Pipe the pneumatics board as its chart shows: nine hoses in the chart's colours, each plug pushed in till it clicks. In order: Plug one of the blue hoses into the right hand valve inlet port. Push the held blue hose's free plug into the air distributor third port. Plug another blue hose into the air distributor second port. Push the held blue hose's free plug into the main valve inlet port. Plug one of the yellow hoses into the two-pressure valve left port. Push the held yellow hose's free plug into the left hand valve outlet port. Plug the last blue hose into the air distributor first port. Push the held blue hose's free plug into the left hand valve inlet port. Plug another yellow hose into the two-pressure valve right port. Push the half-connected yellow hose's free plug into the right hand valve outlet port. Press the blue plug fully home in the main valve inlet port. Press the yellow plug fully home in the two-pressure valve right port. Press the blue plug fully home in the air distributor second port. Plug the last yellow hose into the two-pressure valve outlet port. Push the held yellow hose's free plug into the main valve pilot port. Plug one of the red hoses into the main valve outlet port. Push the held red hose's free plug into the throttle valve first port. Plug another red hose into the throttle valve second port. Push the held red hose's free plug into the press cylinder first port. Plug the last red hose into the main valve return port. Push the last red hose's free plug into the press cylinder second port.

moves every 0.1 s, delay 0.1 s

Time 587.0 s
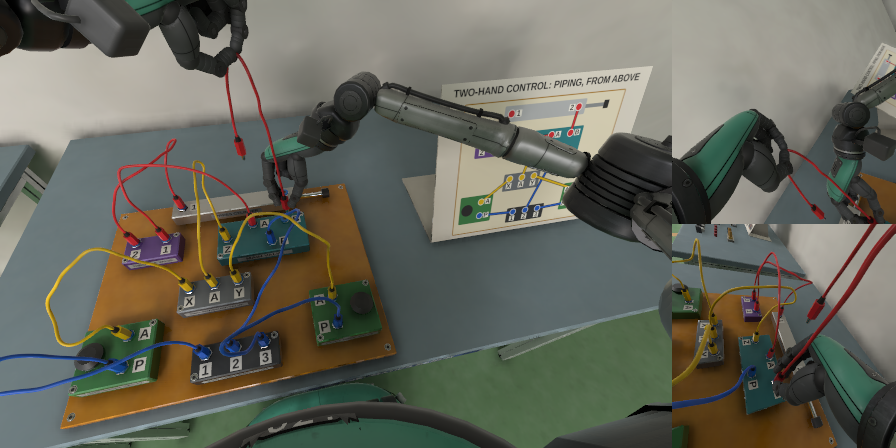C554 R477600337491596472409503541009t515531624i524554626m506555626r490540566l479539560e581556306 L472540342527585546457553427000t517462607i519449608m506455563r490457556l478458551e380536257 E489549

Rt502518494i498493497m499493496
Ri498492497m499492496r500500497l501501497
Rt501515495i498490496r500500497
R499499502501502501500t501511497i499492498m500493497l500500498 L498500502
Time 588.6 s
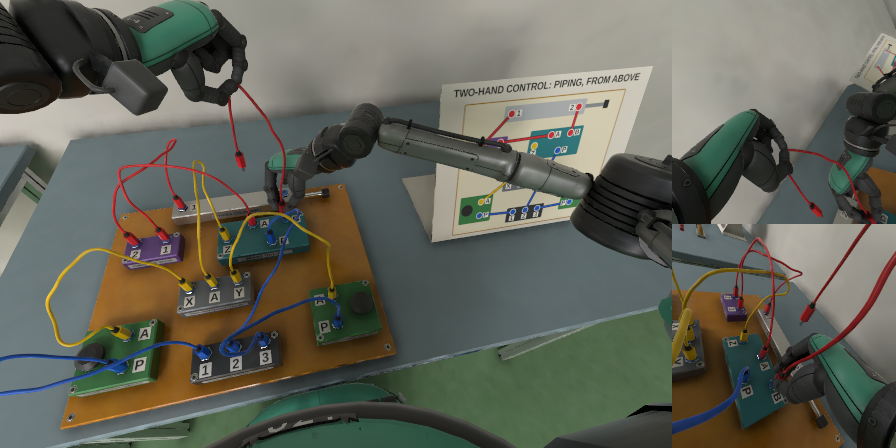C554 R475607339481597483416493554007t515534624i524555625m506556625r490542556l478542551e584560303 L469550344527585546458553427000t517462607i519449608m506455563r490457556l478458551e379540254 E489549

hold
hold
hold
R500501500499500498500 L500502499
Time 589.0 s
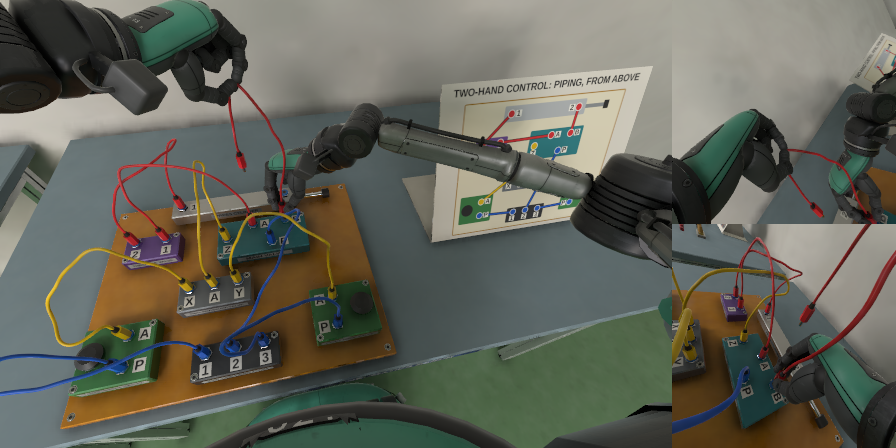C554 R475607339481597483416493554007t515534624i524555625m506556625r490542556l478542551e584560303 L469550344527585546458553427000t517462607i519449608m506455563r490457556l478458551e379540254 E489549

R500501500497500495500 L500505499
R500502500 L500507500
R500502501 L500508500
R500504500 L500509500
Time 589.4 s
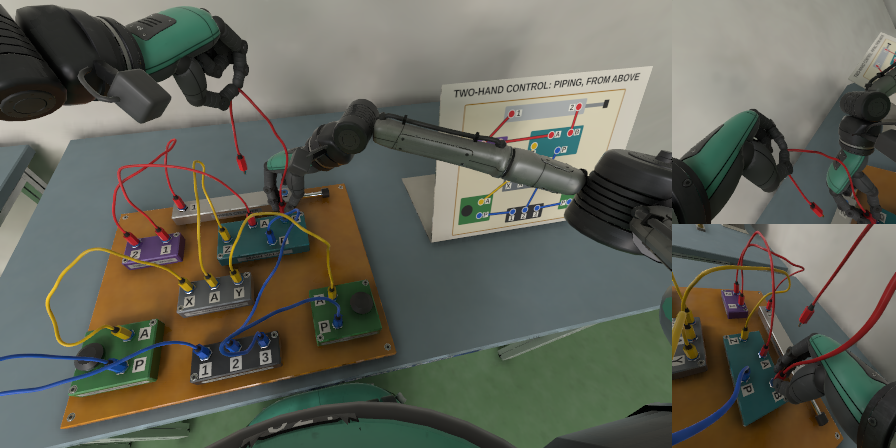C554 R475607339485597480416498554007t515534624i524555625m506556625r490542556l478542551e582559304 L469552344527585546457553427000t517462607i519449608m506455563r490457556l478458551e379541254 E489549

R500505500 L500509500
R500504500 L500506500
hold
hold
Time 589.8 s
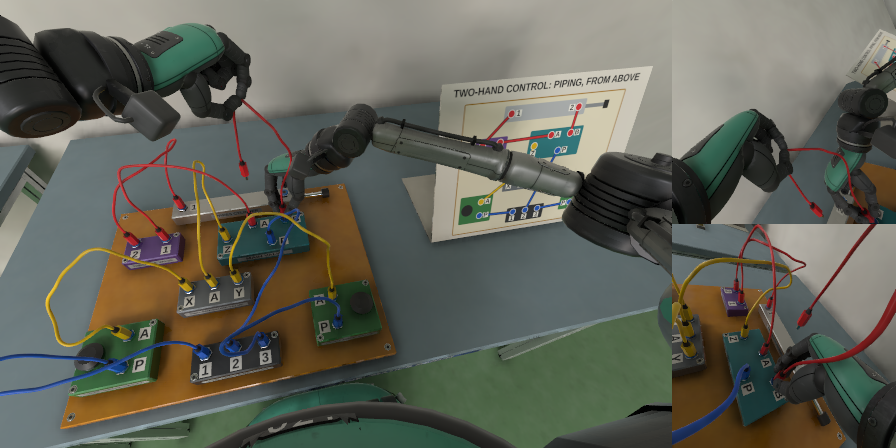C554 R475609339485597480416498554007t515534624i524555625m506556625r490542556l478542551e582560304 L469556344527585546458553427000t517462607i519449608m506455563r490457556l478458551e378542253 E489549

hold
hold
hold
R501501500
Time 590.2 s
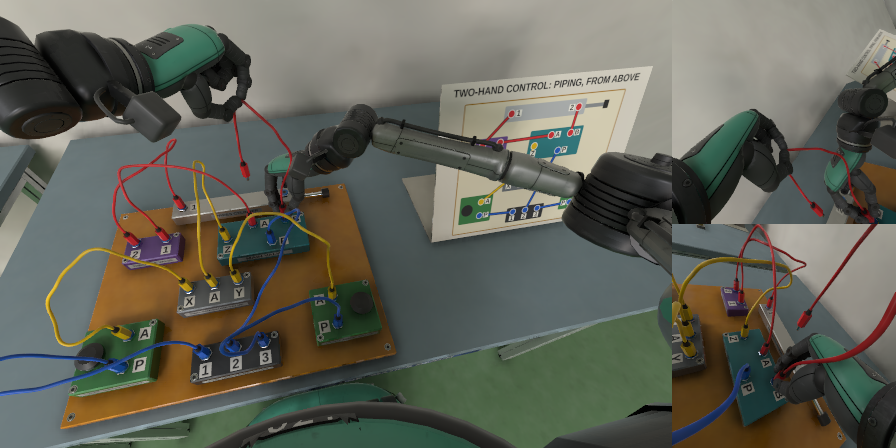C554 R475609339485597480416498554007t515534624i524555625m506556625r490542556l478542551e582560304 L469556344527585546458553427000t517462607i519449608m506455563r490457556l478458551e379542253 E489549

hold
hold
Rt501512496m500493497r500501499
Rt501513496
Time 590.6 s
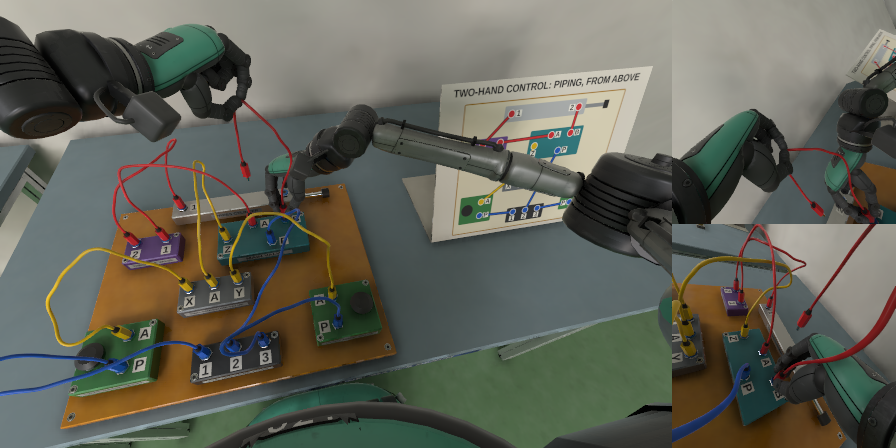C554 R475609339485597480416498554007t515534624i524555625m506556625r490542556l478542551e582560304 L469556344527585546458553427000t517462607i519449608m506455563r490457556l478458551e379542253 E489549

Rt501516495i498492497m499492496
R501503500m499491496r500501500
R501507500t502517494i498491497
R501510500
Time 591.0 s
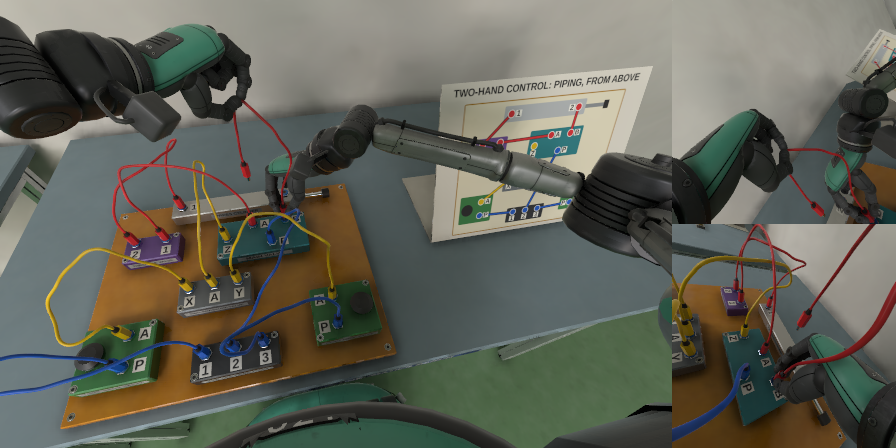C554 R475610339485597480416498554006t515535624i524555625m506556625r490543556l478542551e582560304 L469556344527585546458553427000t517462607i519449608m506455563r490457556l478458551e379542253 E489549

R501512499
R502513499
R502513500
R501510500
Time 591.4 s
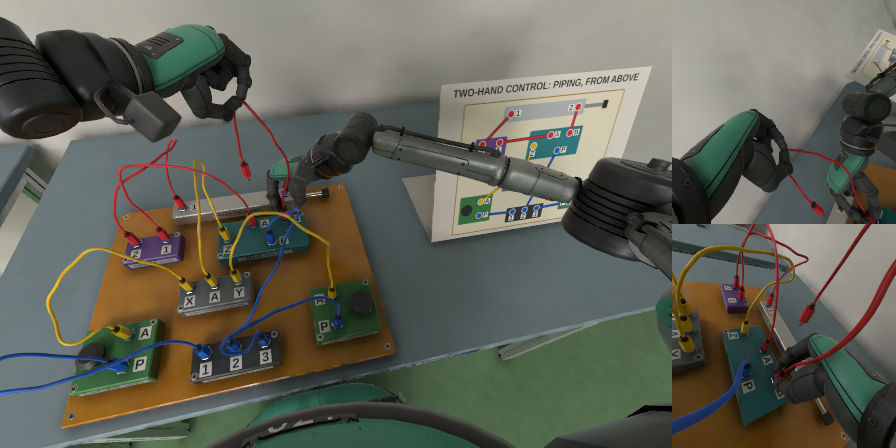C554 R475612340484597481416497554005t516536624i525555626m506557625r490543556l478542551e582562304 L469556344527584546458554427000t517462607i519449608m506455563r490457556l478458551e378542253 E489549

hold
hold
hold
R501510500
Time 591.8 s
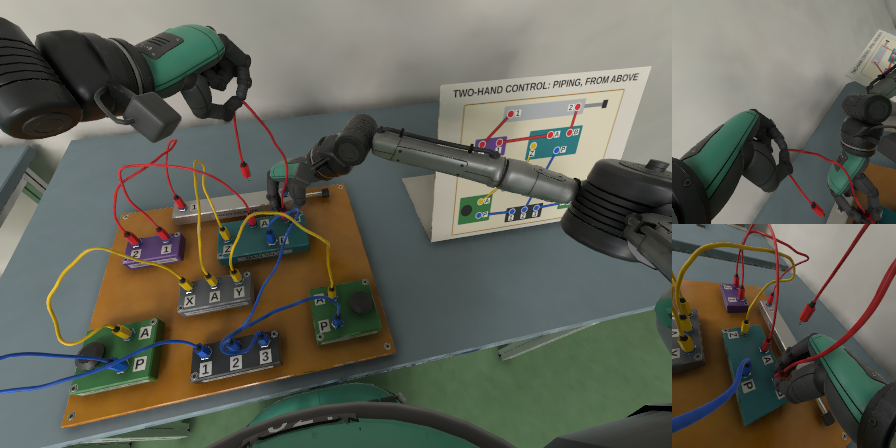C554 R475613340484597481416497554005t516536624i525555626m506556625r490543556l478542551e582562304 L469556344527584546458554427000t517462607i519449608m506455563r490457556l478458551e378542254 E489549

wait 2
R501505500
R501501500
R501500500
R501499500
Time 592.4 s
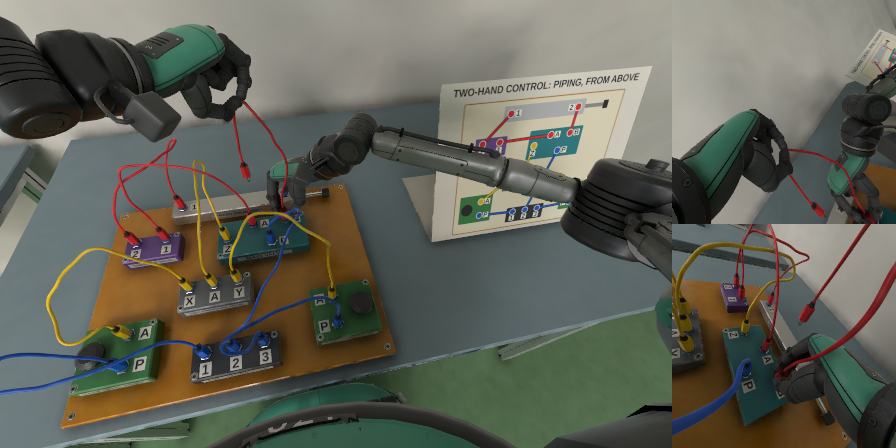C554 R475612339485597480416498554005t516536624i525555626m506557626r490543556l478542551e582562303 L469556344527584546458553427000t517462607i519449608m506455563r490457556l478458551e379542253 E489549

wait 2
R501500500t500512496i498493497m500492496
R501501500t500504499i499498499m500497499
Rt500499500i500501500m500501500
Rt500499500i500501500
Rt500498500i500501500m500502500
R500501500t500498500i500502500m500503500
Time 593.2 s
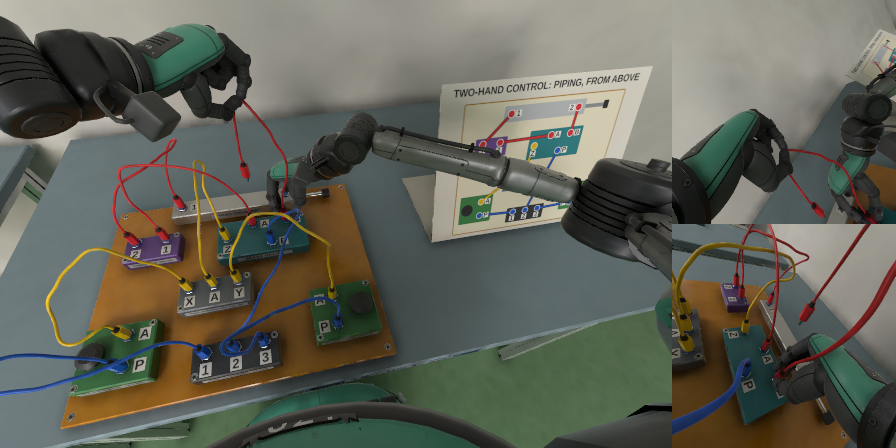C554 R475612339485597480416498554009t516534624i525558626m506558626r490543556l478542551e582562303 L469555344527584546458553427000t517462607i519449608m506455563r490457556l478458551e379542253 E489549

R500501500t500494500i500506500m500507500r500499501l500499501 L500500500
Rt499490500i499514499m500510499r500500503
Rt499492500i499510499r500498506l501498505
Rt499496501r500499503l501499503
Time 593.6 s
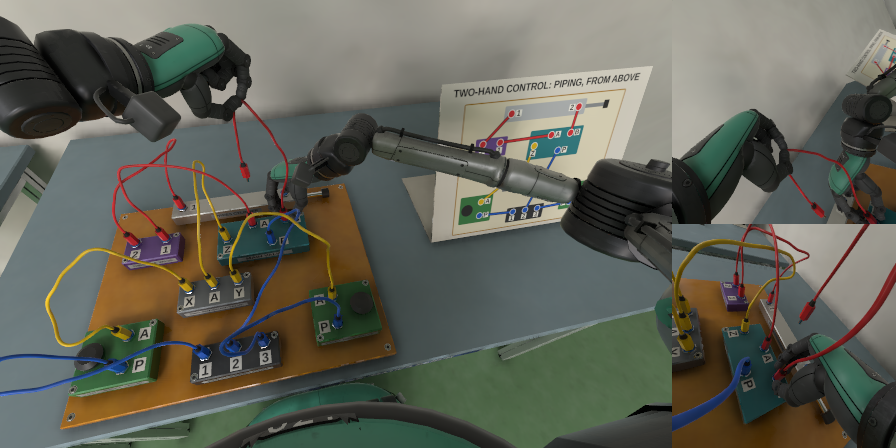C554 R475613339485597480416498554021t516529624i525564626m506565626r490542557l478541552e582562303 L469556344527585546458553427000t517462607i519449608m506455563r490457556l478458551e378542253 E489549

Ri499500500m500501500r500498506l501498504
Rr500499505l500499504
Rl500500504
R499499500
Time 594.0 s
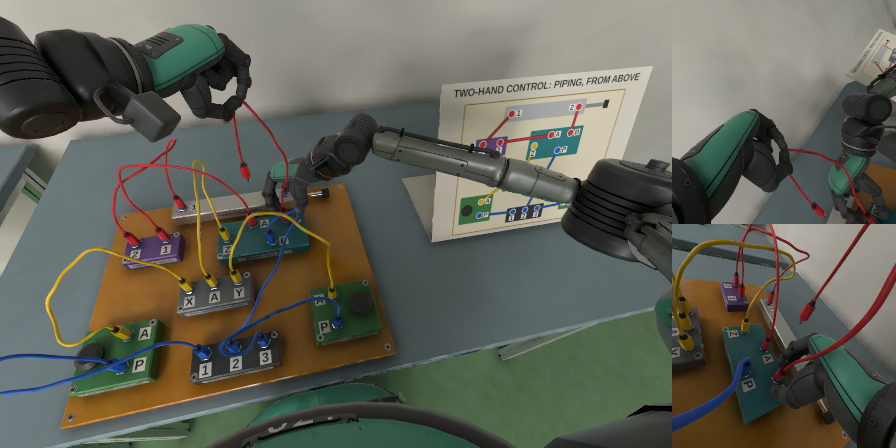C554 R475613339485597480416498554030t515525625i524570625m506569625r490540564l479539557e582562303 L469556344527585546458553427000t517462607i519449608m506455563r490457556l478458551e379542253 E489549

hold
hold
hold
R501496500
R502492501e502493502
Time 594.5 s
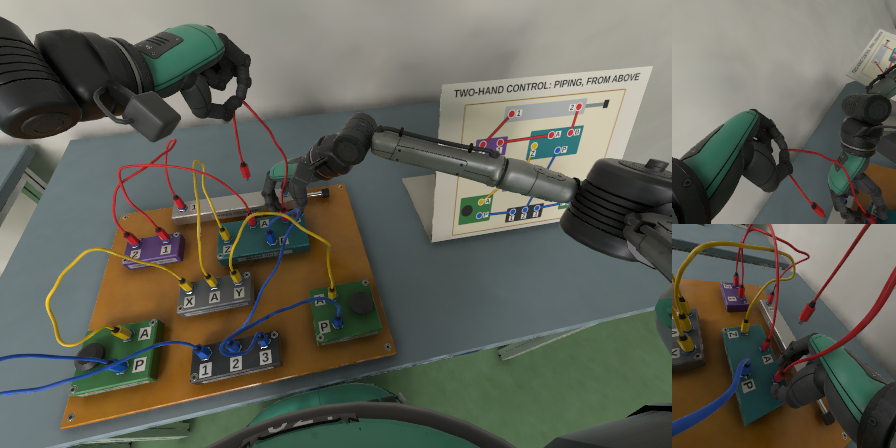C554 R475613339485597480416498554030t515525625i524569625m506569625r490540566l478539559e582562303 L469556344527585546458553427000t517462607i519449608m506455563r490457556l478458551e379542253 E489549

R502486503
R503481505
R505476508
R507471511500499500500 L501500500501501499500
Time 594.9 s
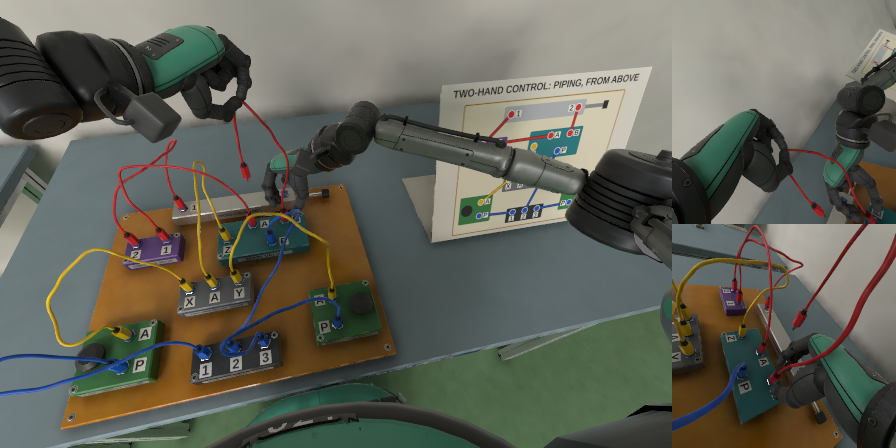C554 R476607341485597480416498554030t515525625i524569625m506569625r490540566l478539559e582559304 L469556344527585546458553427000t517462607i519449608m506455563r490457556l478458551e379542253 E489549

R508467512499497500500 L505502500502505498500
R509464514499497500500 L509504499503510496500
R509465515499497500500 L512505499503514495500e498496498
R510468516499496500500 L513505499503516494500
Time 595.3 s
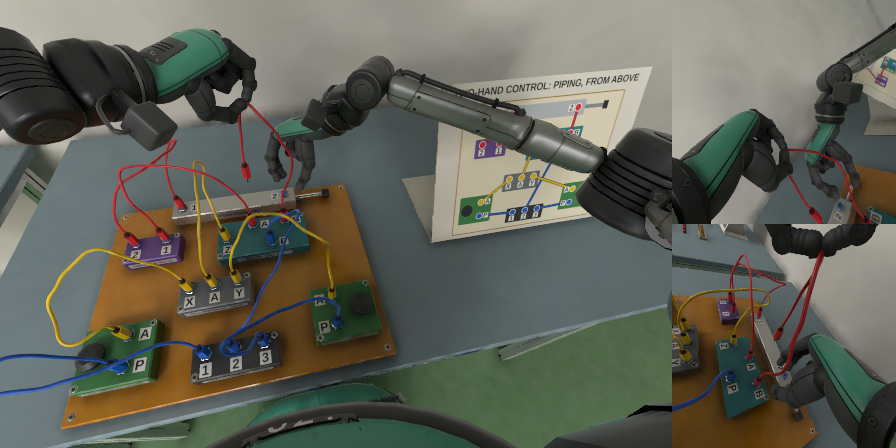C554 R480594346486597479415498552030t515525625i524569625m506569625r490540566l478539559e583554306 L471557344533582546454557432000t517462607i519449608m506455563r490457556l478458551e378543252 E489549

R510476519499494500500 L513504499504515494500
R510485521499493500500 L512504499504514494500
R510492522498492500500 L511505500503513495500e503503506
R511496524498491500500 L510504501503512496500e506518507
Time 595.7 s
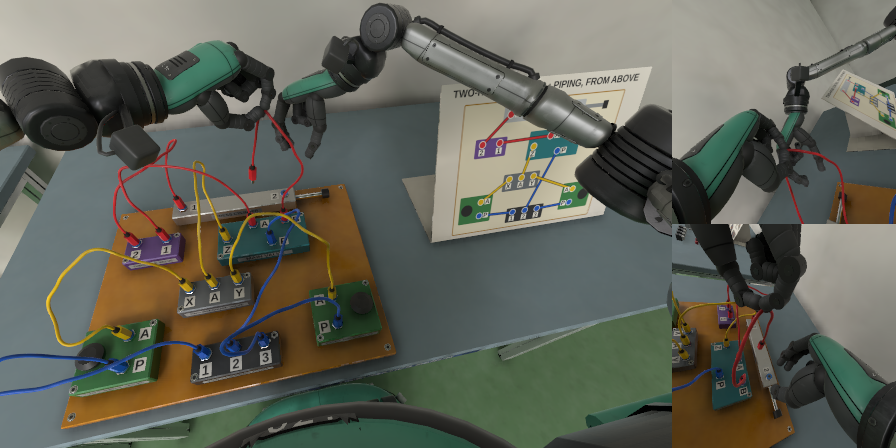C554 R484583354488596476411500545030t515525625i524569625m506569625r490540566l478539559e581550308 L478559343550577541445564446000t517462607i519449608m506455563r490457556l478458551e378540254 E489549

R510500524498490500500 L511505500503512496500e509531506
R511501526498489500500 L512504500504514495500e514538507
R512501527498488500500 L514505499504516494500e519541509
R509507517499490500500 L514506499505517493500e522538511
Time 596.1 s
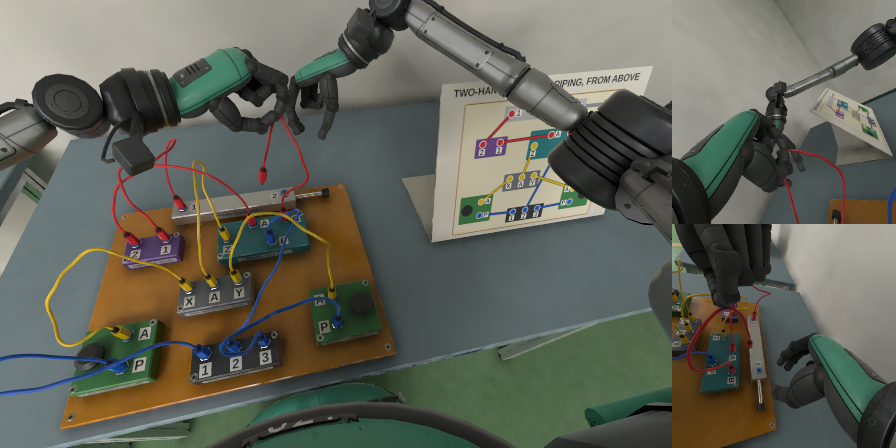C554 R489582365492595471405501530030t515525625i524569625m506569625r490540566l478539559e572548312 L483560343562571533441570460000t517462607i519449608m506455563r490457556l478458551e383551257 E489549

R505514504499493500500 L514506500505516493500e524532512
R501521490500496499500 L515505500505516494500
R498525481 L515505500504516494500
R498522482 L513505500503513495500
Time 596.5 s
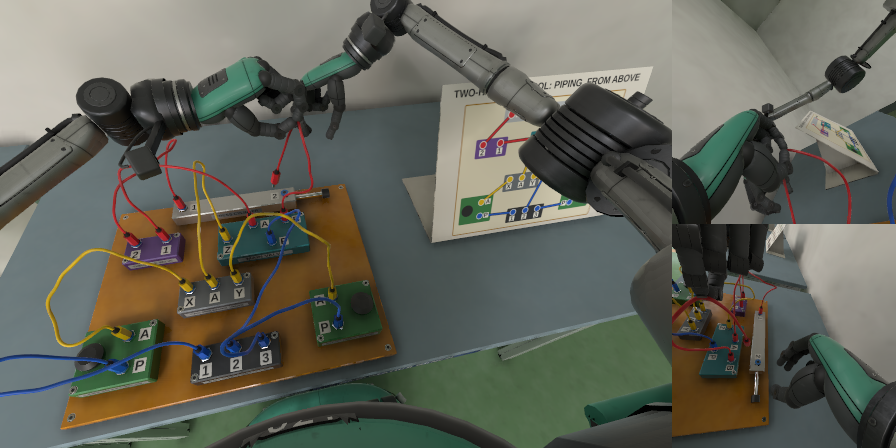C554 R491588367495595468402502519030t515525625i524569625m506569625r490540566l478539559e567549313 L490563343575563521441578480000t517462607i519449608m506455563r490457556l478458551e393565262 E489549

R498514487 L509503500502509497500
R498507493 L504502499501505498500
hold
hold
